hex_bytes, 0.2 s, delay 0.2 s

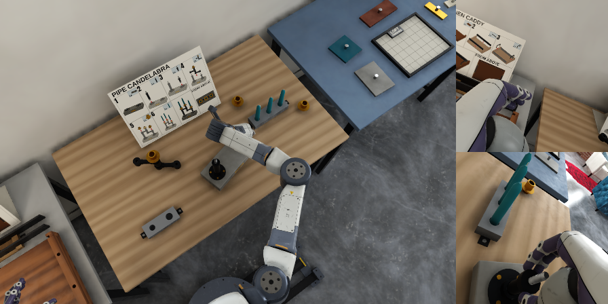R 33 1315 561, -1 100 1, 92 0 38, 26, tips 12 26 124, 24 67 125, 6 68 125, -10 42 56, -22 41 51. L -583 1087 -27, 39 52 76, 89 0 -45, 96, tips 15 12 123, 21 -106 124, 4 -106 125, -13 -107 122, -28 -104 102. Base. Camera 1435, -2 93 35, 100 2 0

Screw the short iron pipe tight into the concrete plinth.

8057FE7FF7FF812295A467FD7F48017FD80E801800800800800800800800800800800800800800800800000800800800800800800800800800800800800800800800800800800
